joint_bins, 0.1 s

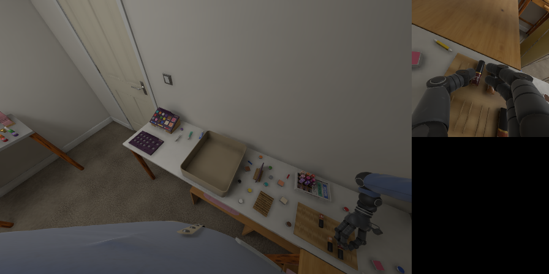R joints 75 54 -133 71 -81 30 -2, 399 -657 62, -75 14 -65, -4 97 26, 20, tips 0 -22 177, 15 21 178, -15 21 179. Torso joints 936. Base. Camera 130 15 968, 61 22 -76, 33 -95 -1

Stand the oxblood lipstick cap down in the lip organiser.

125 127 129 124 129 131 128 34 128 128 128 128 128 128 128 128 128 128 128 128 128
